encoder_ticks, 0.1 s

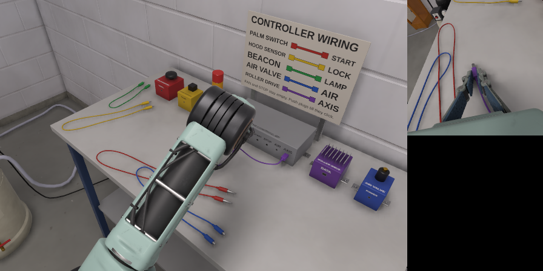R joints 3 52 22 87 34 53 -118, 524 296 24, -20 66 -73, 96 28 -1, 12. Torso joints 330. Base. Camera 16 -240 755, 58 50 -65, 66 -75 0
2082,2640,2293,3039,2431,2647,708,12,330,0,0,2048

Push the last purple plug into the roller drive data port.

2087,2625,2293,3042,2434,2659,725,0,330,0,0,2048
